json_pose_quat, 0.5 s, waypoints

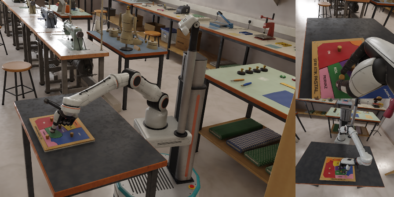R 724 197 844, 42 -18 -89, -34 -94 3, 6, tips 21 46 177, 22 85 179, 9 62 97, -14 58 87, -30 57 78. Base. Camera 754 1751 1711, -31 -86 -40, -95 30 8
{"arm": {"position": [0.724, 0.197, 0.844], "rotation": [0.057, 0.958, -0.165, 0.228], "gripper": 0.006, "thumb": [0.021, 0.046, 0.177], "index": [0.022, 0.085, 0.179], "middle": [0.009, 0.062, 0.097], "ring": [-0.014, 0.058, 0.087], "little": [-0.030, 0.057, 0.078]}, "base": [0.000, 0.000, 0.000]}

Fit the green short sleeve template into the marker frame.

{"arm": {"position": [0.723, 0.198, 0.844], "gripper": 0.026, "thumb": [0.021, 0.033, 0.177], "index": [0.021, 0.099, 0.179], "middle": [0.009, 0.062, 0.102], "ring": [-0.014, 0.058, 0.091], "little": [-0.030, 0.056, 0.081]}}
